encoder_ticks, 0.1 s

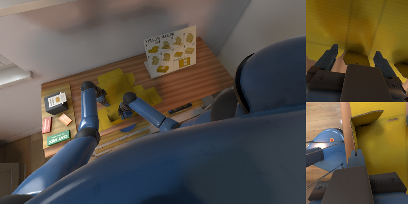R joints -28 2 91 20 -84 -64, 405 44 69, -1 38 -93, 100 4 0, 2. L joints -8 26 57 7 -76 -81, 600 117 47, 10 -14 -99, -99 -4 -9, 94. Torso joints 769. Base. Camera 84 -26 892, 37 -18 -91, -43 -90 0
1728,2076,3086,2275,1094,1315,2,1960,2345,2692,2130,1179,1122,94,769,0,0,2048

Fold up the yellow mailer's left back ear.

1726,2079,3081,2271,1090,1317,0,1960,2346,2691,2131,1180,1122,94,769,0,0,2048
